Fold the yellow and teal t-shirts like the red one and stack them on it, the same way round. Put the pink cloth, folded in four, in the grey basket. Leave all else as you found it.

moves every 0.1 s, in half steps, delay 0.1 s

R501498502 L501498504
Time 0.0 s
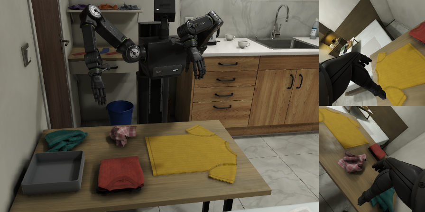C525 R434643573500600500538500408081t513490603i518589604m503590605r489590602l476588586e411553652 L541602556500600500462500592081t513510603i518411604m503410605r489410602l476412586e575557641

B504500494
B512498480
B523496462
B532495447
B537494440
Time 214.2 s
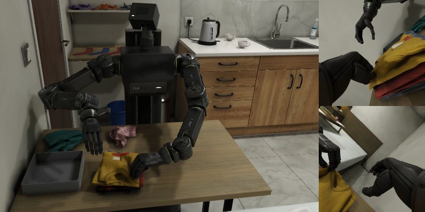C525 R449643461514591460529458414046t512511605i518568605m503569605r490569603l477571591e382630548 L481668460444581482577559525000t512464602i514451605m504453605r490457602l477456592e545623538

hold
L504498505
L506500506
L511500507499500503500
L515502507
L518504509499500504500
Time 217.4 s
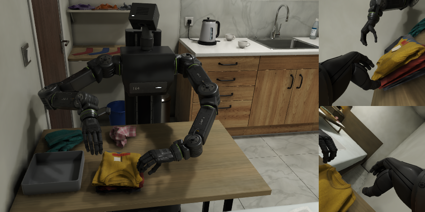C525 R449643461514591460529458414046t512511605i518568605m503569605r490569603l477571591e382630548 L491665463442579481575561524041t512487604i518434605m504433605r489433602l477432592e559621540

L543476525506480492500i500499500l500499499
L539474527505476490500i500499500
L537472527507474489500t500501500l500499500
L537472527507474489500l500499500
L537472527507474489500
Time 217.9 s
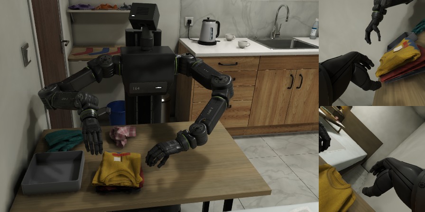C525 R449643461514591460529458414046t512511605i518568605m503569605r490569603l477571591e382630549 L500660467450583476574556537045t512489604i518432605m504432605r489432602l477430592e574613544

L535472528507474489500
L531474527505476490500i500499500m500499500r500499500
L525476523505480490500
L520480521504484492500
L513484514502488495500
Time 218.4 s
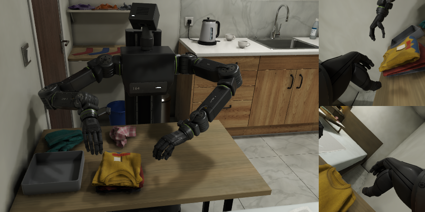C525 R450643461514591460529458414046t512511605i518568605m503569605r490569603l477571591e382630548 L506656472460587472571549551046t512490604i518431605m504431605r489431602l477430592e583602549

L510488511503492497500
L507494508501494497500
L504496505
hold
L501498502500500500500
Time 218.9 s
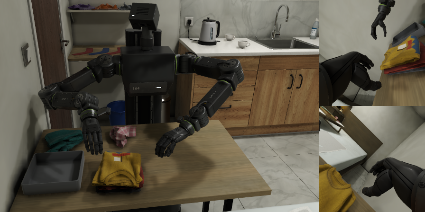C525 R449643461514591460529458414046t512511605i518568605m503569605r490569603l477571591e382630548 L508654473463588471569547555046t512490604i518431605m504431605r489431602l477430592e584597550

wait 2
B499500500
B493502500
B483505500
B470509500
B458513500
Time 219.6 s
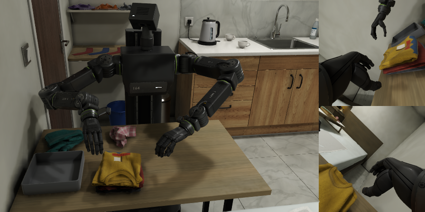C525 R450643463514591460529458414046t512511605i518568605m503569605r490569603l477571591e383630552 L508655475463589471569547555046t512490604i518431605m504431605r489431602l477430592e585597554

B449516500
B443517500
B439518500
B438518500
B441518501
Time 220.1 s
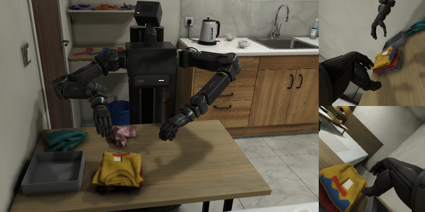C525 R454642492514591460529458414046t512511605i518568605m503569605r490569603l477571591e387630580 L512654505463588471569547555046t512490604i518431605m504431605r489431602l477430592e589597582

B446516501
B453514500
B463511500
B475508500
B488504500
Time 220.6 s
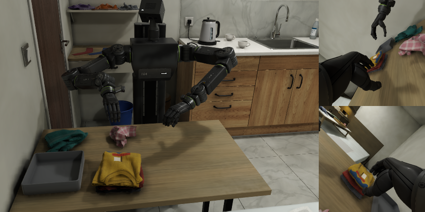C525 R458642520514590460529457414046t512511605i518568605m503569605r490569603l477571591e391630607 L516654533463588470569547555046t512490604i518431605m504431605r489431602l477430592e592597610

hold
hold
hold
hold
hold
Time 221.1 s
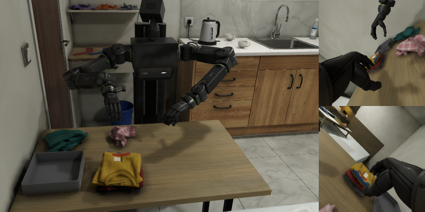C525 R459643522514591460529458414046t512511605i518568605m503569605r490569603l477571591e392630611 L517655535463588471569547555046t512490604i518431605m504431605r489431602l477430592e593597613

hold
hold
R496500501500502500500
R492498503502504499500t500499500i500501500
R483498506502508499500
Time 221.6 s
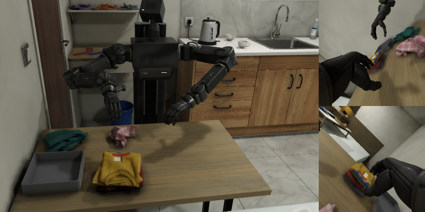C525 R459643523514591460529458414046t512511605i518568605m503569605r490569603l477571591e392630611 L517654535463588471569547555046t512490604i518431605m504431605r489431602l477430592e593597613

R475498507504514501500t500498500i500502500m500501500r500501500l500501500
R463500509506520500500i500501500
R452500508508524499500t500498500i500502500m500502500r500502500
R442502510510528499500i500501500l500501500
R436502510512532498500t500498500i500502500m500502500r500502500
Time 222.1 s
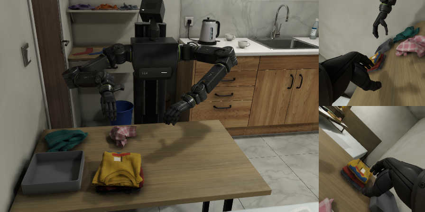C525 R453643524510592462520460410049t512509605i518570605m503570605r490570602l477572591e390629612 L517654536463588471569547555046t512490604i518431605m504431605r489431602l477430592e593597613

R432502511513534500500
R430500512513536500500t500498500i500502500m500502500r500502500l501500501
R430500512513536500500
R430502512513536500500t500498500i500502500m500502500r500502500l501500500
R430502512513536500500m500501500l500502499
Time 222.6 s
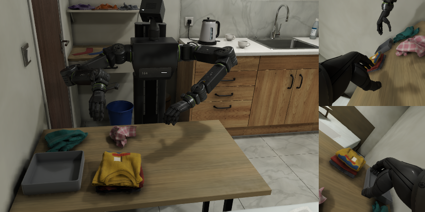C525 R440644526503595468499468405054t512507605i518572605m503572605r490573603l477574592e387627616 L517654536463588471569547555046t512490604i518431605m504431605r489431602l477430592e593597613

R432502511513536500500t500498500m500502500r500502500l500503499
R430502512513536500500m500501500
R430502512513536500500t501498500i500502500m500502500r500502500l499504499e489478506
R429502510513534500500l499503499e491472503
R431500509513534500500t500498500e489466504
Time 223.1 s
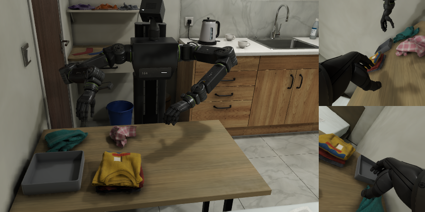C525 R426645528497597476476476406058t512504605i518574605m503574605r490575603l477575592e384625618 L517654536463588471569547555046t512490604i518431605m504431605r489431602l477430592e593597613

R434500510512534498500m500501500l500502499e491466503
R438500509510532499500i500501500m500501500r500501500e491460503
R446500510508528499500t500499500e491456503
R456500509506522500500e492458503
R467500507506516500500e497472499
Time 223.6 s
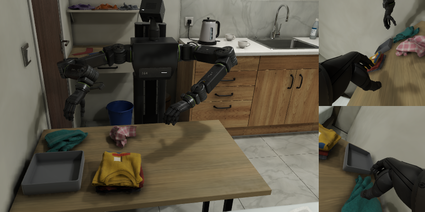C525 R413645530494599485456484412061t512503605i518576605m503576605r490576603l478575592e382617619 L517654536463588471569547555046t512490604i518431605m504431605r489431602l477430592e593597613

R479498505504512501500e499482498
R487498505e502488495
hold
R499498503
hold
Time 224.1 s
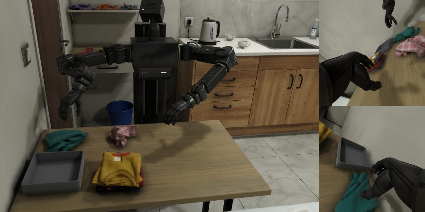C525 R408645530493599488448486415062t512502605i518576605m503576605r490577603l478575592e381613620 L517654536463588471569547555046t512490604i518431605m504431605r489431602l477430592e593597613

hold
R498500501
R493502498502502499500
R483504495503508497500
R474508492503512497500t500501500i500499500
R462516488505516496500
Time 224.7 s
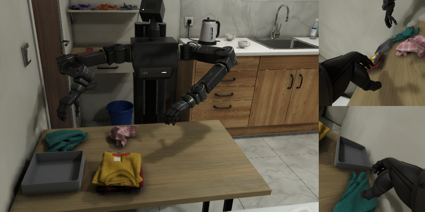C525 R406646530493599489447487416062t512502605i518576605m503576605r490577603l478575592e381613619 L517654536463588471569547555046t512490604i518431605m504431605r489431602l477430592e593597613

R452522485506520494500t500501500r500499500l499502499
R447530482508524493500t500505500i500497500m500498500
R444536479510528492500t500501500i500499500m500499500r500498500l499502500e516500478
R445540481510530492500t500505500i500497500m500498500e518496473
R447542480510530492500t500499500i499500500m500499500l500501500e520494472
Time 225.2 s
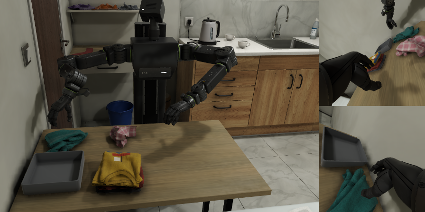C525 R397652526497600496434495425057t513505605i518574605m503575605r490575603l477575592e383614617 L517654536463588471569547555046t512490604i518431605m504431605r489431602l477430592e593597613

R454544482508530493500
R459548485507530491500t500499500i499500500m500499500r500499500
R466552487507526491500i500499500
R470556487507524491500t500501500m500498500r500498500l500499500
R475556490506520494500t500505500i501498500m500499500
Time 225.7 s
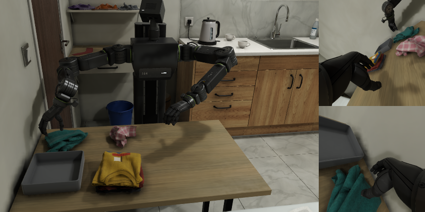C525 R388662523503600502421504439056t513505605i517573605m503574605r490574603l477575592e387614612 L517654536463588471569547555046t512490604i518431605m504431605r489431602l477430592e593597613

R480556490506516494500t500502500m500498500l500499500
R485550495504512494500t500504500i500497500
R490542495502510495500t500499500i499500500m500499500l499503499e522512478
R493532498501508497500i500501500l499503499e516506486
R497522499501506497500
